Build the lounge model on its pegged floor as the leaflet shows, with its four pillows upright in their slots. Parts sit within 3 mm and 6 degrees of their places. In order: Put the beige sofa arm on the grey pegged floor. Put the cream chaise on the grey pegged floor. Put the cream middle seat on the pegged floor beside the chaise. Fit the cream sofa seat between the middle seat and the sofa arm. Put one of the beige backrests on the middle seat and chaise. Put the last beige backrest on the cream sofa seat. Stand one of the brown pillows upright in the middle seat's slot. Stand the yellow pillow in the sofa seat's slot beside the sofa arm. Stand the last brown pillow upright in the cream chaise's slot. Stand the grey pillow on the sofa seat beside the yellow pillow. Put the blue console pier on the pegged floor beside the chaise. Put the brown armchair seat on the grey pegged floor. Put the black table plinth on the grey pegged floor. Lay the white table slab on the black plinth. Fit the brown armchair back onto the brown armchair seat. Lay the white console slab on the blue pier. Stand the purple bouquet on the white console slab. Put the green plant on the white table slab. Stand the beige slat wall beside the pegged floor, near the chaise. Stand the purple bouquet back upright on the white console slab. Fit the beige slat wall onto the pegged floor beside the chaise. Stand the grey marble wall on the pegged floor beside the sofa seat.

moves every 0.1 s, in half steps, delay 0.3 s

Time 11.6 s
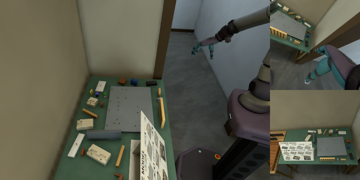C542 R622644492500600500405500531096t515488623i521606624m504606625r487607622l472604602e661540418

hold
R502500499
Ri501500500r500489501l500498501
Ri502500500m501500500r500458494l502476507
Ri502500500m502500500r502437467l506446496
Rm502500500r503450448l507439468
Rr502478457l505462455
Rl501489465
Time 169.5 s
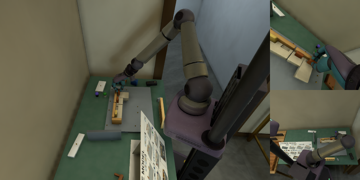C542 R487697464500600500400500501007t515537624i523559625m506559625r490542556l478542551e569577463

R500498497t501517494i499490496r500501499
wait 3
R500498500497500502500
R498498501491502504500
R498498504484504504500e517518513
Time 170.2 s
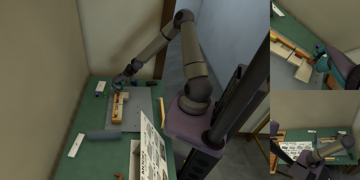C542 R487697464500600500400500501007t514537624i523558625m506559625r490543556l478542551e569576462

R496498505480506507500
R495500504480506507500
R497502502485504506500
R498504501
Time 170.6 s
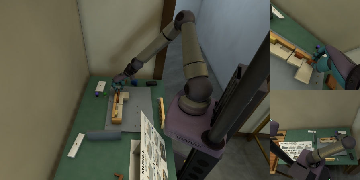C542 R486697464498600495400498502007t514537624i523558625m506559625r490543556l478542551e571578464

R500506500496500501500
R500506500
R501506502
R501502502507500500500
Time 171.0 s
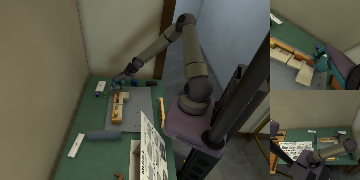C542 R485698465495599485400495505007t514537624i523558625m506559625r490543556l478542551e574583467

R501502494519500499500
R502502486529500499500
R503504483526500498500
R503504488517500500500
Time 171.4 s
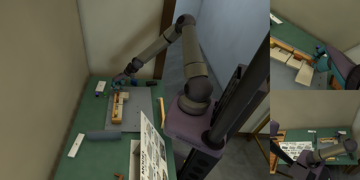C542 R485699465495599485400496505007t514537624i523558625m506559625r490543556l478542551e574584467

R503504493
R502506496
hold
hold
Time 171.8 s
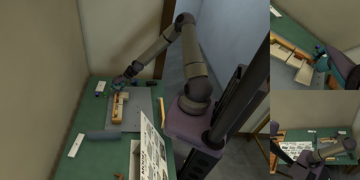C542 R485700464496600500400496504007t514537624i523558625m506559625r490543556l478542551e572581466

hold
Rt502512496i499494498m500494498
Rt501504499i500498499m500498499
Rt500499500i500501500m500501500
Rt500497500i500503500m500503500
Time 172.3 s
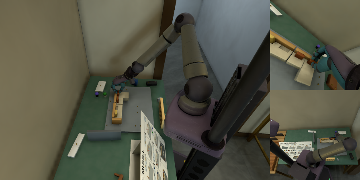C542 R485700464496600501400496504007t514537624i523558625m506559625r490543556l478542551e572582466

Rt500496500i500504500m500505500
hold
Rt500496500m500501500r500499502l500499502
Ri500501500m500500501r500499503l501497503
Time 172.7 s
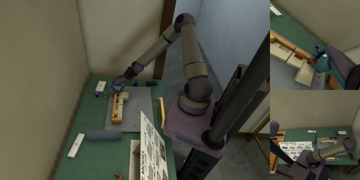C542 R485700463496600501400496504011t514535624i524560625m506561625r490543556l478542551e572582466

Ri500501500r500498507l501498505
Rt501499500l500499503
Rt501499500l500500502
Rm501501499r500500502l500500502
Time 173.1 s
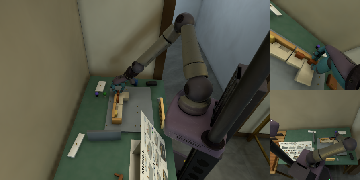C542 R485700463496600501400496504018t514530624i524563625m506564625r490542558l478540553e572582466

Rr500500502
Rr500500502l501500502
R502496499i500501500r500500502l501500502
R502480499
R504462495l500500501
R515446487
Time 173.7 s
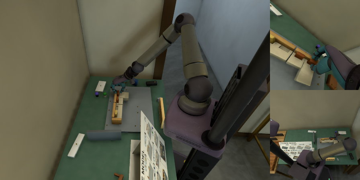C542 R485700463496600501400496504020t515529624i524564625m507565625r490540564l478539558e572582466

R533442474
R556452457
R572468446
R571482444
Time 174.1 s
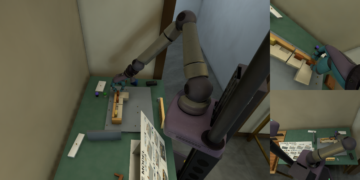C542 R486695463496600501400495504021t515529624i524565625m507565625r490540566l479539559e573577463

R558492453
R535496473
hold
hold
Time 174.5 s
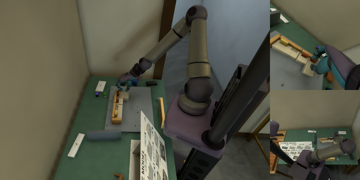C542 R497688455495600501400495504021t515529624i524565625m507565625r490540566l479539559e583570459

hold
B499501500
B495510500
B489524500
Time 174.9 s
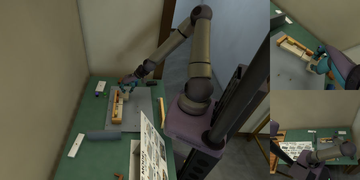C542 R501688451495600501400495504021t515529624i524565625m507565625r490540566l479539559e587569458

B483535501
B481539501
R502498496 B483534501
B490521500
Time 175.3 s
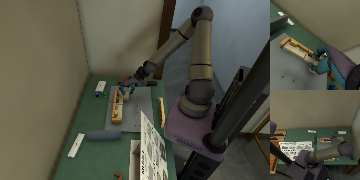C542 R501688445496600500400496504021t515529624i524565625m507565625r490540566l479539559e586569453

hold
R501502509500500500500
hold
hold
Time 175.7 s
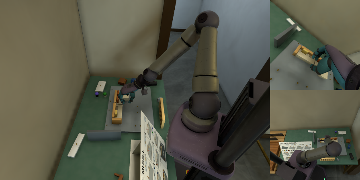C542 R500688428496600501400496504021t515529624i524565625m507565625r490540566l479539559e586569437

hold
hold
hold
hold
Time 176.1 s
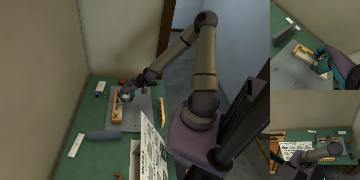C542 R500688431496600501400496504021t515529624i524565625m507565625r490540566l479539559e586569437

R515498507500504500500m500500501
R529498513500508500500
R546496523500518500500t500499500
R557496528500526500500
R565496532499534498500
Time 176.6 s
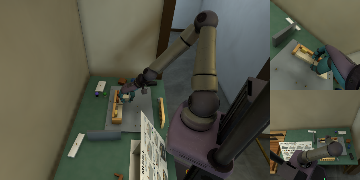C542 R501688431496600501400496504021t515529624i524565625m507565625r490540566l479539559e586569437

R571496538499538498500
R575496540499542498500
R578496540499542498500
R577496538500542497500
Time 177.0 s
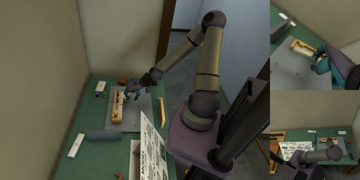C542 R510688436496600502402496518022t515528624i524565625m507565626r490540566l479539559e594568435

R575496540500542497500
R575498540499542498500
R575500540499542498500e542494472
R576502541499540498500e539496475
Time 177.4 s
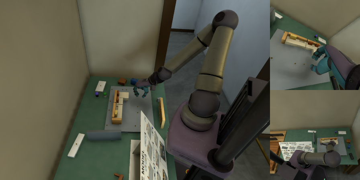C542 R523687443497600502410497543022t515528624i524565625m507565626r490540566l479539559e604566430

R575504540499540498500e534498478
R575510540499542498500
R574516538499542498500
R571526538499542498500
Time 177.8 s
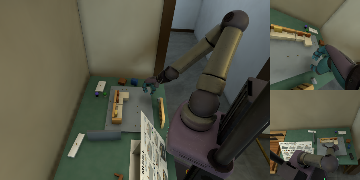C542 R537687450498600501424498565022t515528624i524565625m507565626r490540566l479539559e611564425

R566534537499540498500
R551544527499538498500
R536548519499532498500
R519544509500524500500e517550534
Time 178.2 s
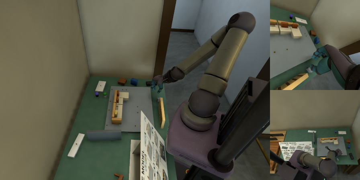C542 R550690458499600501443499582022t515528624i524565625m507565626r490540566l479539559e616565423

R508534504502514499500e514544527
R503520500502508499500e510528517
hold
hold
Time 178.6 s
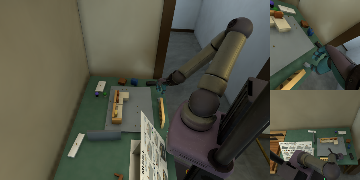C542 R557698462500600500461500592022t515528624i524565625m507565626r490540566l479539559e619573428

hold
hold
hold
hold
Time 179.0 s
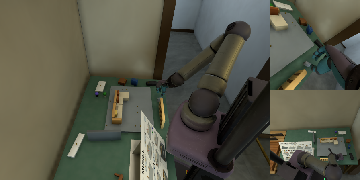C542 R558700462500600500464500593022t515528624i524565625m507565626r490540566l479539559e621577430

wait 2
R497488500496500498500t500498501i500502501m499502500
R497480500493500497500
R496486501487500495500t500499500i500502500
R497500502480500492500m500501500
R497510502481500494500
R497512502487500495500
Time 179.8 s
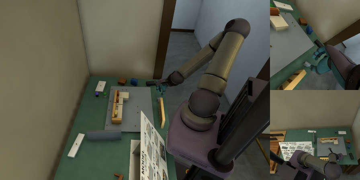C542 R557698462501600498464503593025t515526625i524567626m506567626r490540566l479539559e618573429

hold
R500504500
hold
hold
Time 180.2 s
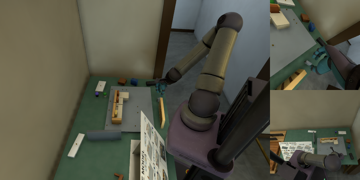C542 R557700462505599487464514592026t515527624i524567625m506567626r490540566l479539559e608568430

hold
R500516497
R502534496t500501500m500499499
R502546496t501505499i500498500m500497499r500500499
R503546498t501500500i500501500m500499500r500500501
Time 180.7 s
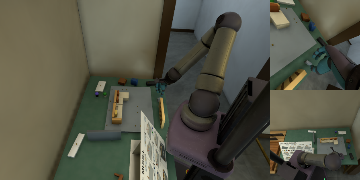C542 R557700462505599487464514592026t515527624i524567625m506567626r490540566l479539559e607568430

R502538499t500504500i500499500m500498500r500500499e525550524
R500528500t500498500m500500501r500500501e520540518
R499516498e513524511
Rt500498500m500501500e503510505
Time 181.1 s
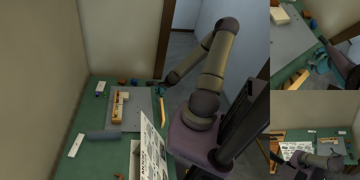C542 R557707462505599487464514592022t515529624i524567625m506565625r490540566l479539559e610575435

hold
R500500497t500505500i500495500m500494499
Rt500509500i500491500m500495500
Rt500504500i500496500m500495500
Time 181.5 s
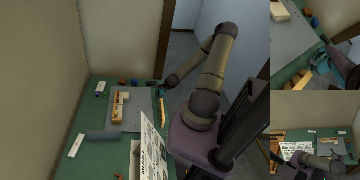C542 R557711462505599487464514592023t515528624i524566625m506566626r490540566l479539559e612580438

Rt500503500i500495500m500495500
Ri500498499m500499499
Rt501510497i499495498m500496498r500500498l500500498
Rt502518493i498492497m500494496r500500497l501500497
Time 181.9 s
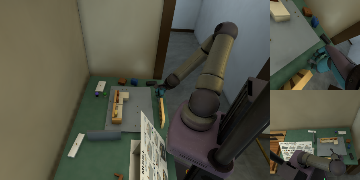C542 R558711462505599487464514592011t515534624i524560625m506561625r490540566l479539559e612581438

Rt502520492i498491497m500492496r500500497
Rt502518493i498490497m499491496r500500497l501501497
Rr500500497
Rr500500497l500500498
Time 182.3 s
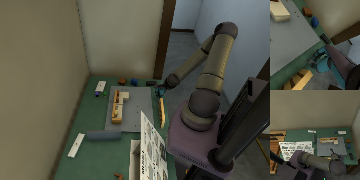C542 R558711462505599487464514592008t515536624i524558625m506559625r490540565l479539558e612581438

Rr500500497l500500498
hold
Rr500501497l500501498
R499496498
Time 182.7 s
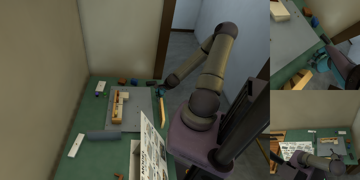C542 R557711462505599487464514592007t515537623i523559625m506559624r490540561l479540555e612581438

R499478498
R498460497500498500500t501517494r500501499l500501499
R483444490503488500500
R463440482503478500500
